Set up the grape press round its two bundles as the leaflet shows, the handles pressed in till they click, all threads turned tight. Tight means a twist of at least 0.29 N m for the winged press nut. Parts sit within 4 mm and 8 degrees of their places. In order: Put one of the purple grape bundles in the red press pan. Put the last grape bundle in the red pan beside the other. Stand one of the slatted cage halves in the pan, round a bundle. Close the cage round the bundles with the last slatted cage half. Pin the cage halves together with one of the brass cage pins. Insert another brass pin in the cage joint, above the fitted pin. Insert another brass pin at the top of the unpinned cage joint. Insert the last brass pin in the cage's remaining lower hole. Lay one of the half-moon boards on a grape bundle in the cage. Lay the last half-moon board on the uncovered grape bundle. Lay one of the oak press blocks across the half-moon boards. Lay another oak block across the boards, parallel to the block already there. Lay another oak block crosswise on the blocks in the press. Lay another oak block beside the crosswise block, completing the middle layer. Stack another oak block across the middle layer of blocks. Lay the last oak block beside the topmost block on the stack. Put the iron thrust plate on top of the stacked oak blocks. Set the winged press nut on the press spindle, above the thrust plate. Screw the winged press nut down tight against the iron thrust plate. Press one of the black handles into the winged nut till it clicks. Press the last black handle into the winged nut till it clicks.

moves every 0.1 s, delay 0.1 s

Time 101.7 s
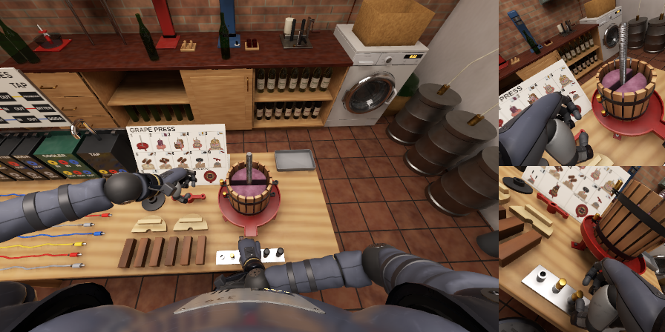C555 R493696284489599503488496599013t517528606i517567607m506544574r490540566l479539560e578624265 L452640322529595493476500403013t517473606i517433608m506456574r490460566l478461560e367572260 E500555

R501508500i500495500
R500503500t500502500i500495500
Rt500502500i500495500
Rt500498500i500499500
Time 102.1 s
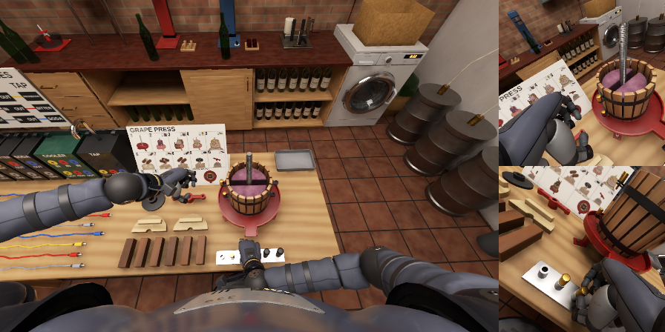C555 R493700284489599503488496599006t517532606i518560608m506544574r490540566l479539560e577624264 L452640322529595493476500403013t517473606i517433608m506456574r490460566l478461560e367572260 E500555

Rt500501499i500498499m500500499r500500499l500500499
Rt501503498i501497498m500500497r500500497l501500497
Rt501504498i501496498
Rm500500497r500500497l501500497
